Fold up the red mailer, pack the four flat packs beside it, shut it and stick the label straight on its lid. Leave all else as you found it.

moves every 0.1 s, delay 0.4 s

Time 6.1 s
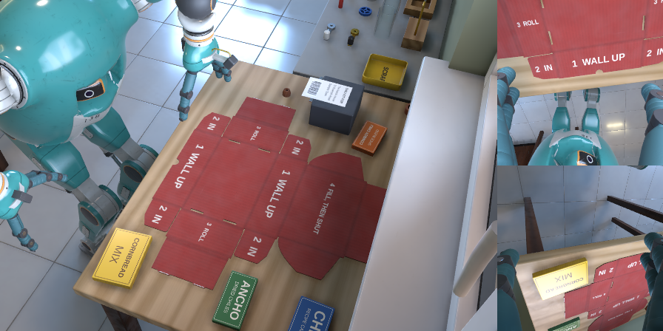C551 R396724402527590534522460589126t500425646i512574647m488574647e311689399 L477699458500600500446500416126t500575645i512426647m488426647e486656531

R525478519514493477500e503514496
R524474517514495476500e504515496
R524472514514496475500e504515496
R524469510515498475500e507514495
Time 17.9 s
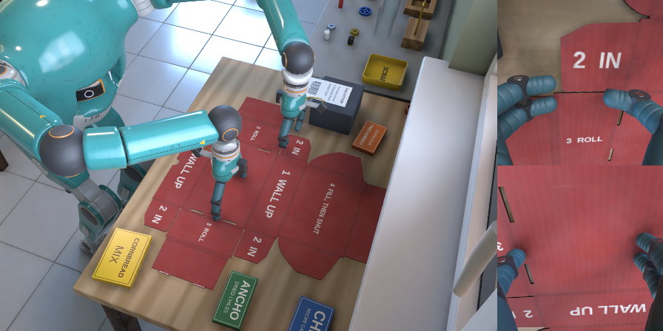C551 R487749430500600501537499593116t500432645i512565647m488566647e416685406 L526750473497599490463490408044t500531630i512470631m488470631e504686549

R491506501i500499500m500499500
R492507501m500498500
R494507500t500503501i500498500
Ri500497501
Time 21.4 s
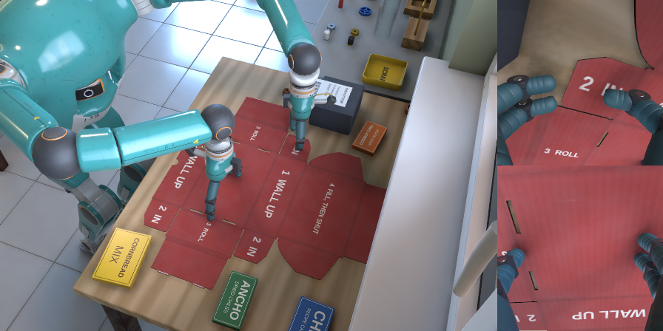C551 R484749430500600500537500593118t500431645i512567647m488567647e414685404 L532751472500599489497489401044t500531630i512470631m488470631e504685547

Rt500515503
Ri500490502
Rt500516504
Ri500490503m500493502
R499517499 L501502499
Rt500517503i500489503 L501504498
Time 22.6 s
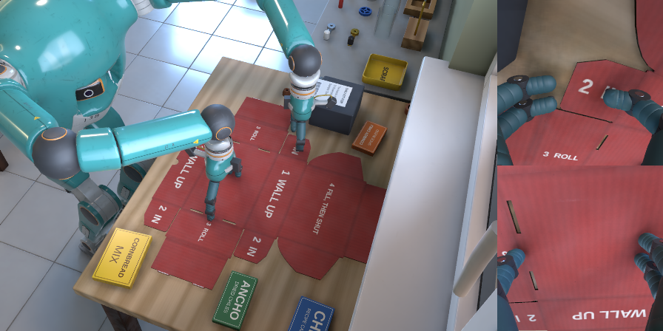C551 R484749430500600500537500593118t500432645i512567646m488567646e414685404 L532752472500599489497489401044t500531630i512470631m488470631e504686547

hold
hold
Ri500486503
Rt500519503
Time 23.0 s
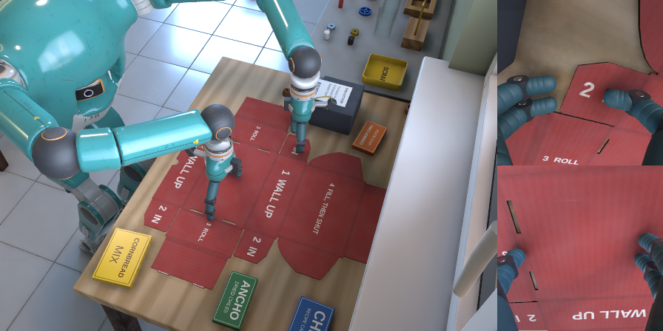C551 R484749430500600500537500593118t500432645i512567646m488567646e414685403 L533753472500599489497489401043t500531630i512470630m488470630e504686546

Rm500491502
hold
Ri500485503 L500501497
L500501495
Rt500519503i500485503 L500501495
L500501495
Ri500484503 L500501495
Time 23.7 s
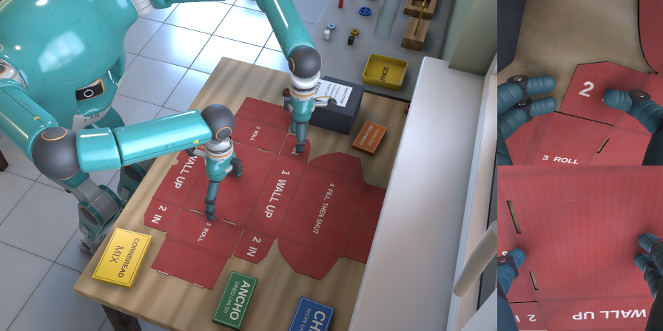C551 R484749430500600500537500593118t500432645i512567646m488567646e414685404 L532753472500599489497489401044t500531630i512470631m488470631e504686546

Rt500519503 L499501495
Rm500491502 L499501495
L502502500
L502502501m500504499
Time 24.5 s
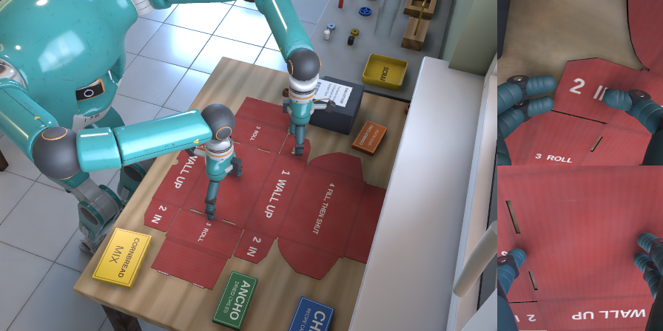C551 R484749430500600500537500593116t500433645i512567646m488566646e414684404 L532753470500599490497490401045t500531630i512470631m488468631e504686544

hold
L500501497
Ri500484503 L500501497498500501500m500504499
L500499498492500501500
L500497499486500501500
Rt500519504m500492503 L500496500484500501500m500506499
Ri500484503 L500496499484500501500m500506498
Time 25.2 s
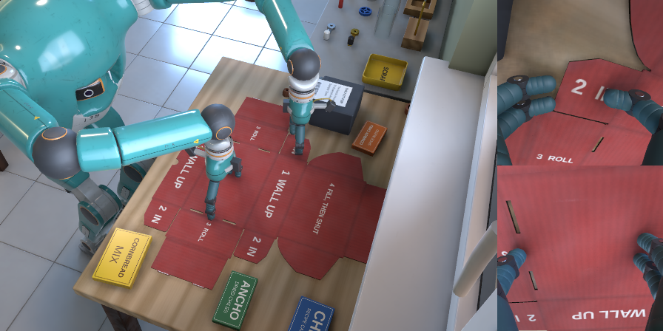C551 R484749430500600500537500593116t500433645i512566646m488566646e414684404 L532753470500599489497489401045t500531630i512470631m488468631e504686545

Ri500484503 L500495499484500501500
Rt500518503m500493502 L500493498485500501500m500507498
Ri500486503 L499490496m500508498
L498486492497500500500
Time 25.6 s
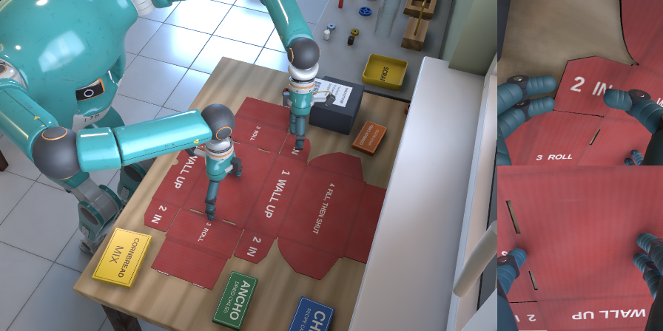C551 R484749430500600500537500593115t500433646i512565647m488566647e414684404 L532751470499595470497470405045t500531630i512470631m488468631e505687555

L496481487
Rt500517503i500487503m500493501 L495479483m500509498
L493481478m500510499
Ri500488503m500494501 L491485474
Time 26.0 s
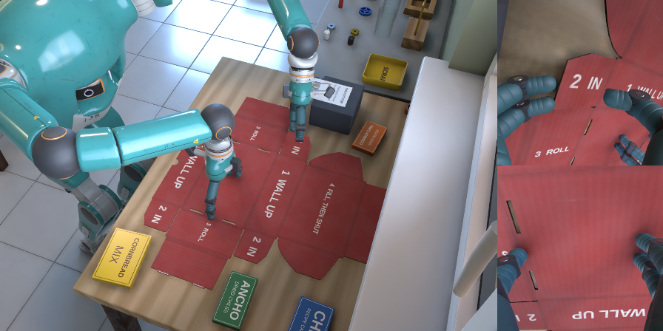C551 R484749430501600500537500593114t500434646i512564647m488565647e414684403 L532747470498590456497456410045t500531630i512470631m488468631e506689565

L491490471
Rt500516502i500488503 L491496471m500501503e498495475
Ri500488503m500496501 L491501471m500498504e497496476
Rt500515502i500488503 L491505472m500495504
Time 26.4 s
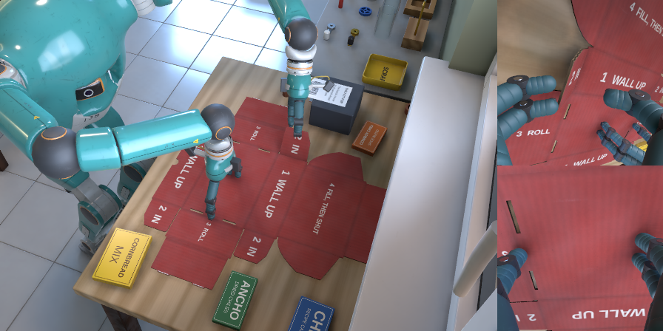C551 R484749430501600500537500593113t500434646i512564647m488564647e414685403 L529737464498589455496455411042t500531630i512470631m488474627e505685561

Ri500488502 L492511473m500494503
Rt500514502i500489502 L492516475m500493503
Rm500497500 L493521477m500493502
Rt500514502 L495522481m500494501
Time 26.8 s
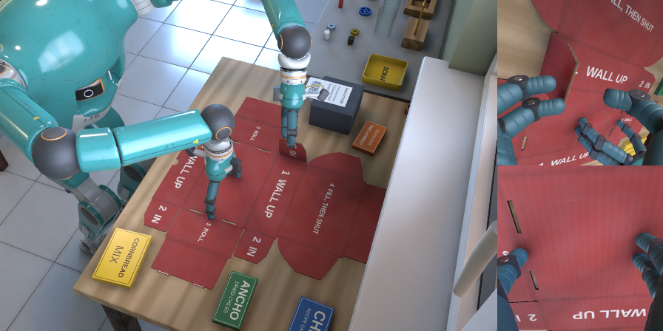C551 R484749430500600500537500593113t500435646i512565647m488565647e414685403 L524734452498589455497455411040t500531630i512470631m488478629e504683551

Rt500513503 L497521487
Rm500498501 L499519491m500497500
Rt500512503 L499518495
Rt500512503i500490503m500499501 L500516496
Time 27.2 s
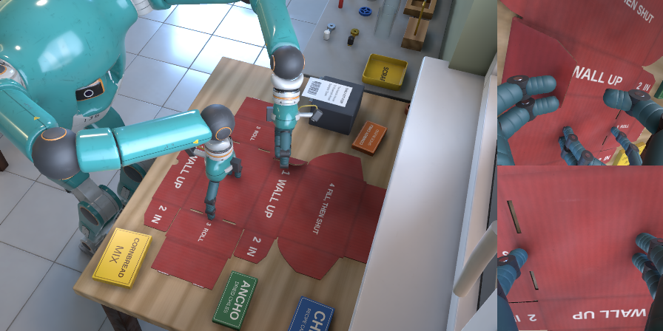C551 R484749430500600500537500593113t500434645i512565647m488564647e414685403 L520741442498589455497455411043t500531630i512470631m488471632e503686541

Rt500511503 L501511498m500499500
L501511498
Rt500510502i500491502m500501500
Lm500498503
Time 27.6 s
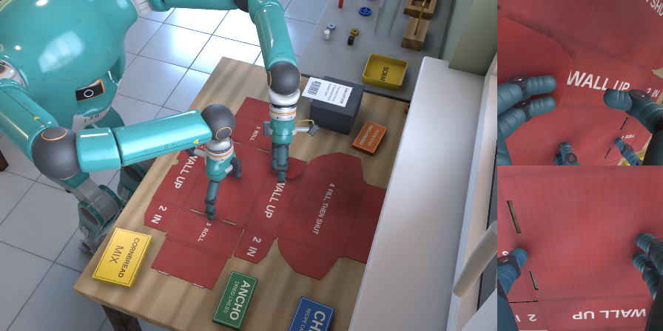C551 R484749430500600500537500593113t500434646i512565647m488564647e414685404 L519748439499589455497455411044t500531630i512470631m488469630e503690538

Ri500492502
Rt500509502m500502500 Lm500497504
L501505498i500498501
Rt500508502i500493502 L503491503m500497505
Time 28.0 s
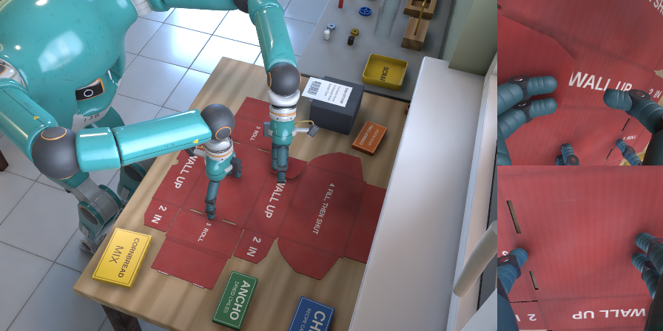C551 R484749430501600500537500593113t500434646i512565647m488564647e414685403 L519748439499589455497455411043t500531630i512471630m488470629e503690537

Rt500507502m500503499 L505477509
L509470517i500501500
R499517499t500506502m500503499 L511474524i500501500m500501500
Rt500506502m500501500 L514482529m500502498e502487528
Ri500494502 L512487531e502489528
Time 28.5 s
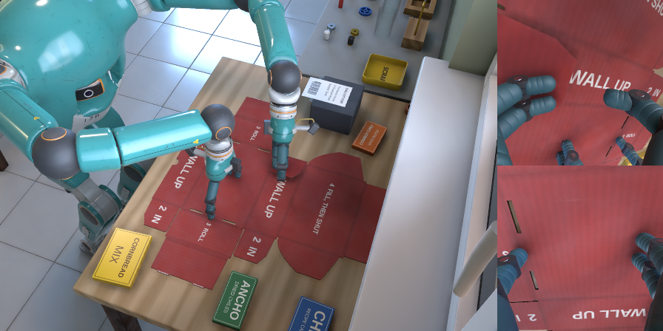C551 R484749430500600500537500593113t500434646i512565647m488564647e414685403 L520745441498590455497455411045t500531630i512470631m488468632e503689538

Rt500505502 L501487531502502500500m500501498
Rm500499500 L487488531505504500500
Ri500495501 L470493531508507499500m500500499
Rt500505501i500496501 L458499532511510498500
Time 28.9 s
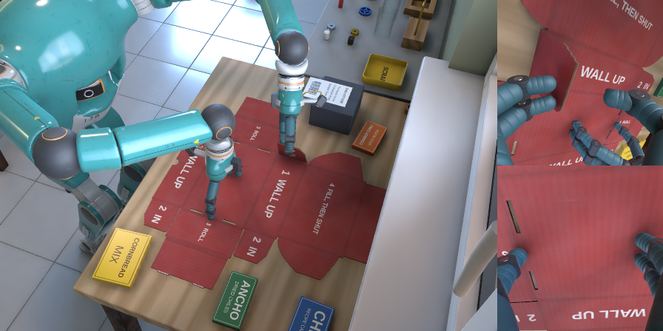C551 R484749430500600500537500593115t500434646i512564647m488567646e414685404 L524735452499589455497455411044t500531630i512470631m488469632e504684548

Rt500504501 L454505533512511498500
Ri500497501 L455509534512511498500
L455512535512511499500e496491514
L456517533512510499500e496491509
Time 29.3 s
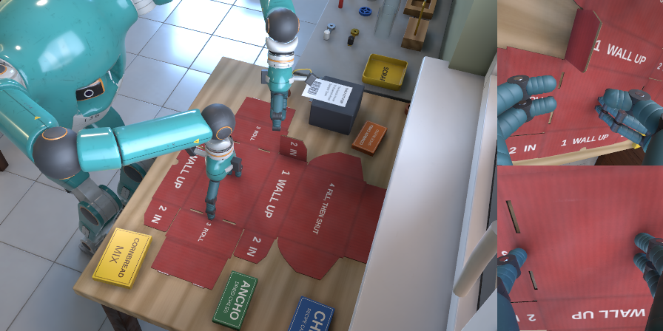C551 R484749431500600500537500593115t500433646i512564647m488566647e414685404 L515730466497593462489462408044t500531630i512470631m488470631e503679560

Rt500503501i500498502 L459525530511510499500
L465533524510509499500
L478536513
Ri500499501 L489533504
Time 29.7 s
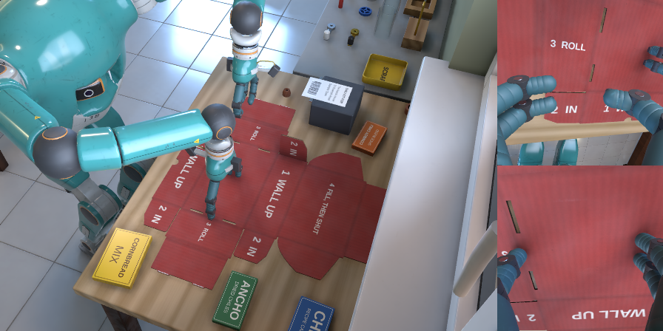C551 R484749430500600500537500593115t500433646i512564647m488566647e414684404 L495734482496598479473479406044t500531630i512470631m488470630e502675568

Rt500502500 L497520500
L500508499
Rt500501500i500500501
Ri500500501
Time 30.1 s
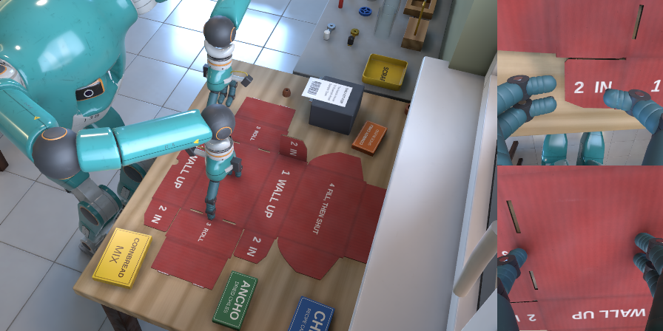C551 R484749430500600500537500593114t500434646i512564647m488566647e414684404 L482748491496599490463489408044t500531630i512470631m488470630e502676568

Rt500501501i500501500
hold
hold
Rt500501501 L501503499
Rt500500501i500502500 L501505499
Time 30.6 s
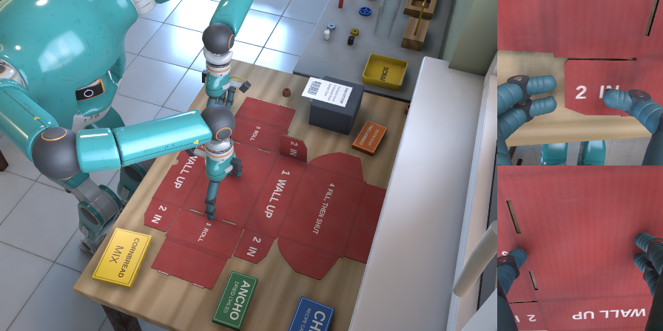C551 R484749430500600501537499593114t500434645i512564647m488566647e414685403 L481751492496599490463489408044t500531630i512470631m488470630e503679568

L501506499
L501506499
Ri500503499 L501506499
L501501499
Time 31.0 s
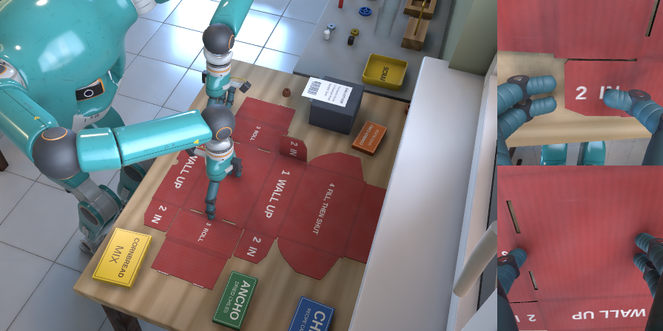C551 R484749430500600500537500593115t500433646i512564647m488566647e414685404 L481752492496599490463489408044t500531630i512470631m488470630e503679568

Rt500499500
Ri500504500 Li500499500
hold
Ri500505500
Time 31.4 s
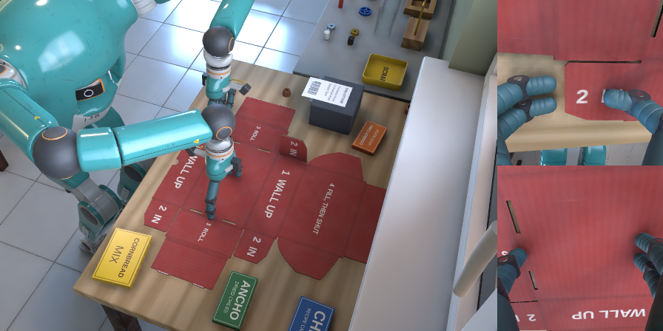C551 R484749431500600500537500593115t500433646i512564647m488566647e414684404 L481753492496599490463489408043t500531630i512471630m488470630e503680567

hold
Rt500498499
L501501498
Ri500506499 L501501496
L500500495
L500500495
Rt500498500 L500501495
R499516498 L499501495
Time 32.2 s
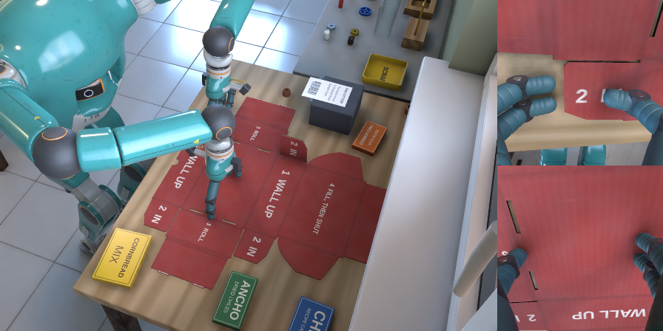C551 R484749430500600500537500593115t500433645i512565647m488566647e414685404 L481753491496599490463489408044t500531630i512470630m488470630e503680567

Ri500500499 L499501495
R499517498t500499501i500499500 L500501495
Rt500500501 L500501495i500501500
Ri500497501m500501501 L502501500i500502500m500502500
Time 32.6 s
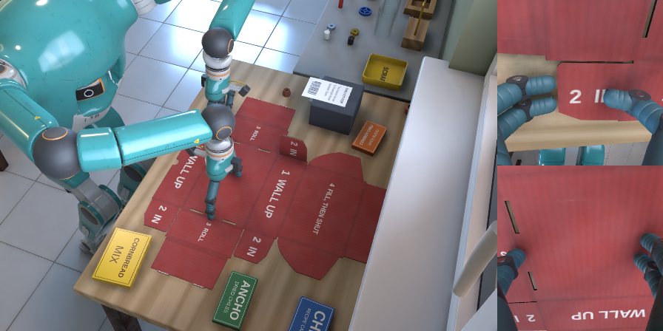C551 R484749431500600500537500593119t500432645i512570646m488566646e414685404 L481753490496599490463489408044t500531630i512470630m488470630e504680565

Li500503500
Rt500501501
Ri500497501m500502501 Li500501500
Rt500501501
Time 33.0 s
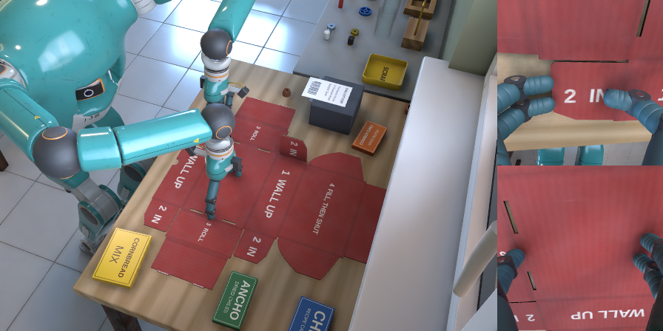C551 R484749431501600500537500593119t500431645i512569646m488565646e414685404 L480753489496599490464490407046t500531630i512468631m488468631e504680564

hold
Rt500501500i500497500 L501502498i500501500
Rt500503501i500497501m500499501 L500502497501501500500
Rt500507502i500495502m500496501 L500500497497501501500
Rt500510502i500493502m500493501 L501498497491500504500i500502500
Rm500494501 L501497499486500506500m500502500
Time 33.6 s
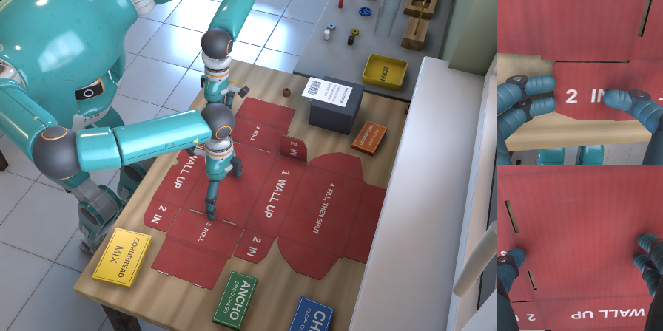C551 R484749431501600500537500593117t500432646i512567647m488565647e414684404 L480753489496599490463489408044t500531630i512470631m488470631e504680565

Rt500509502i500494501 L501496499485500507500m500503500
Rt500508502i500495501m500495501 L501495499485500507500i500504499
Rt500506502i500496501m500497501 L501494499484500506500m500504499
Rt500505501i500497501m500498501 L500491498487500505500i500505499
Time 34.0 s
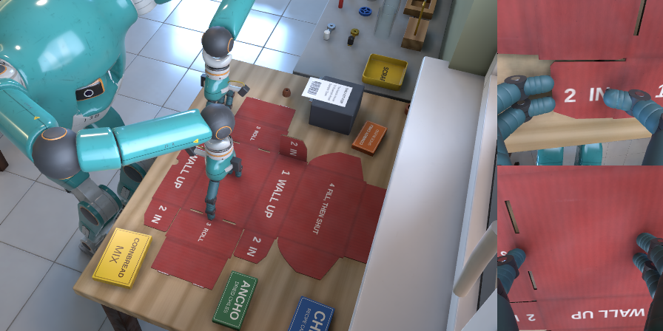C551 R484749431501600500537500593116t500432646i512566647m488565647e414684404 L480752489494599485463484409046t500531630i512468631m488468631e504680568

Rt500504501i500498501 L499488495m500505499
Rm500499501 L498484490i500506499
Rt500503501i500499500m500499500 L496480486m500506499
L494479481e502489484
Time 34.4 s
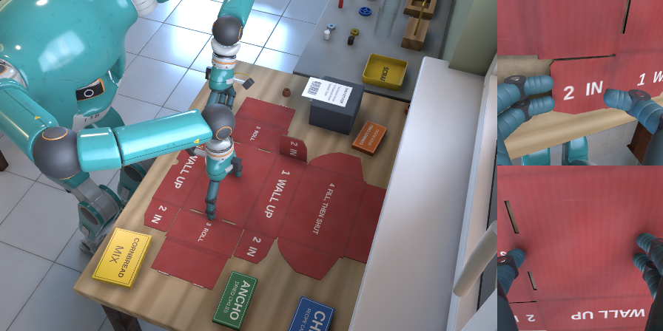C551 R484749431500600500537500593116t500432645i512566647m488565647e414685404 L480750489485592463466460415046t500531630i512468631m488468631e502684583

Rt500503501 L493481476i500507499
L491486472i500507499m500506500
Rm500500501 L490492470
Rt500503501i500500501 L490498470i500501502m500500502
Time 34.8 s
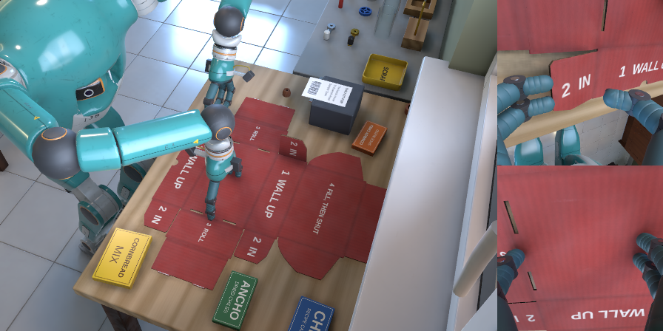C551 R484749431501600500537499593117t500431645i512566647m488565647e414685403 L479743487483590459467456417046t500531630i512468631m488468631e501682584

L490502470i500498503m500497503
L490507472i500496503m500494503
L491513473i500494503m500493503e502502471
L492517475i500494503e501503473
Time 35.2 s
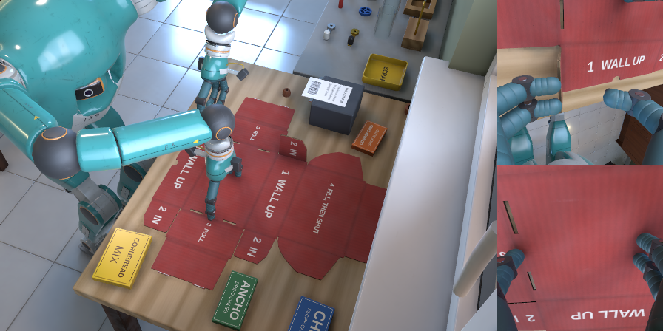C551 R484749431501600500537500593117t500431645i512566646m488565646e414685404 L476734478483589459467455417038t500531630i512476628m488476628e502678574

L493520478i500495502m500498500e501505476
L495521483
L497520488i500497500
L499519493
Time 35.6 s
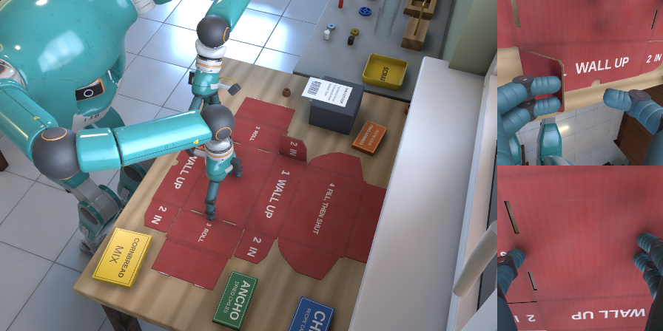C551 R484749430501600500537499593117t500432645i512566646m488566647e414685403 L471737466483589459467455417041t500531630i512473630m488472631e503678561

L500517495i500499499
L501513497
L501511498
Lm500498501
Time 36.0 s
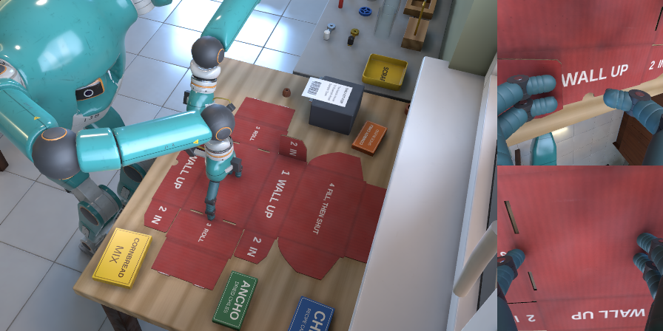C551 R484749430501600500537499593117t500432645i512566647m488566647e414685403 L468745458483589458467455417044t500531630i512469632m488470631e504681552

Li500498503
Lm500497502
Lm500497503
Li500497504m500496503
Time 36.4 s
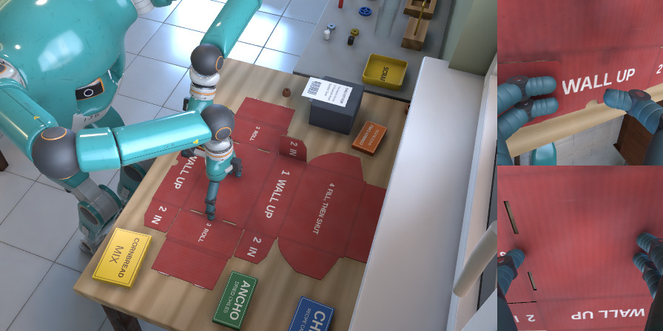C551 R484749431501600500537499593117t500431645i512566647m488565647e414685403 L468748458484589458467455417042t500531630i512471629m488472629e504683550

L502501500
L503486504i500497505m500495504
L506474512
L509470520m500500499
L512476525i500501499m500502498
